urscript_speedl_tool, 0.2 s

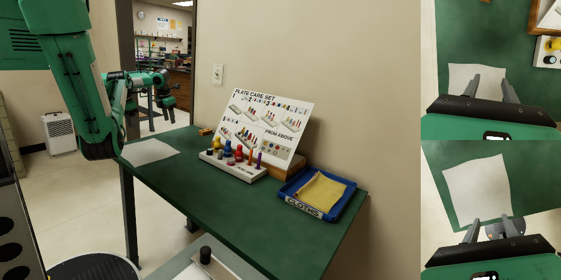R -328 349 968, 16 98 13, 66 -1 -75, 50. L -183 347 1091, 16 98 14, 66 0 -76, 50. Base. Camera 507, 2 38 93, 100 -6 0

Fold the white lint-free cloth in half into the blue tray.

speedl(in_tool([0.001, 0.002, 0.000, 0.00, 0.00, 0.00]), a=5) # right
rq_move(139) # right
speedl(in_tool([0.001, 0.002, 0.000, 0.00, 0.00, 0.00]), a=5) # left
rq_move(139) # left
set_base([-0.075, 0.066, 0.29])
